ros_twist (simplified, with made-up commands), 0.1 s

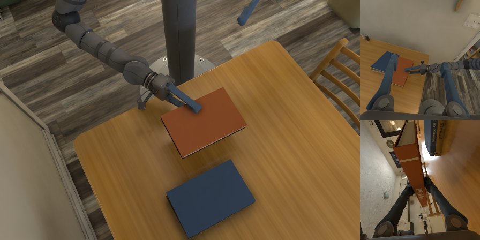R 560 -77 871, 76 64 -6, -4 -4 -100, 24. L 429 26 1182, 40 -83 -40, -90 -43 0, 124. Camera 994 -210 1806, -40 7 -91, 24 97 -3

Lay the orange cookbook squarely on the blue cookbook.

right_twist: {linear: {x: 0.109, y: -0.030, z: -0.003}, angular: {x: 0.02, y: -0.04, z: 0.00}}
right_gripper: {position: 0.000}
left_twist: {linear: {x: 0.000, y: 0.000, z: 0.000}, angular: {x: 0.00, y: 0.00, z: 0.00}}
left_gripper: {position: 0.124}
